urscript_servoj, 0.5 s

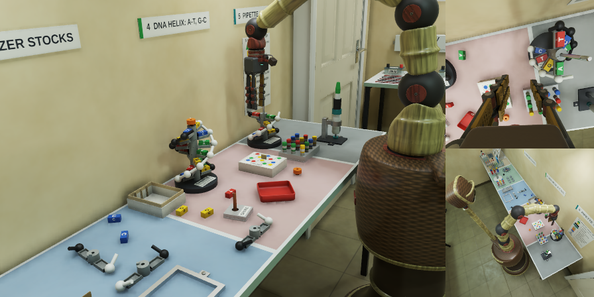R joints 23 9 29 84 1 56 7, 570 -226 213, 2 0 -100, -50 -86 -1, 44. Torso joints 164. Base. Camera 322 1284 603, 24 -91 -35, -97 -23 -5
servoj([0.4033, 0.1607, 0.5142, 1.4737, 0.0138, 0.9759, 0.1175])
rq_move(170)
set_torso([0.164])
set_base([0.000, 0.000, 0.0000])

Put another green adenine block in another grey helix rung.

servoj([0.2116, 0.3054, 0.5200, 1.3716, 0.0562, 0.9167, 0.3787])
set_base([0.000, 0.000, 0.0001])
